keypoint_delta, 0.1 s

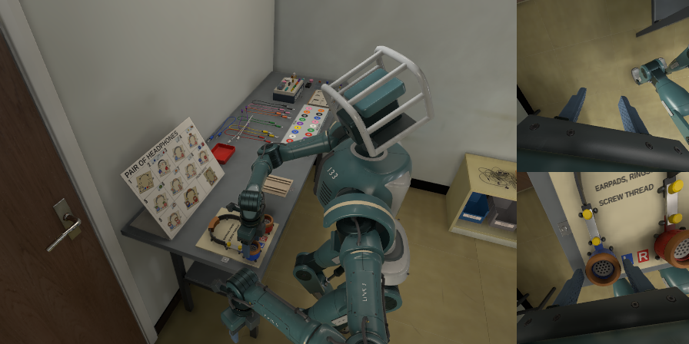R -26 894 719, 0 100 0, 41 0 91, 69. L -40 883 429, -1 100 0, 74 1 67, 57. Base. Camera 950, 0 62 78, 100 0 0

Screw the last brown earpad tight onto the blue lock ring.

R500491500 L500500500 B500500500
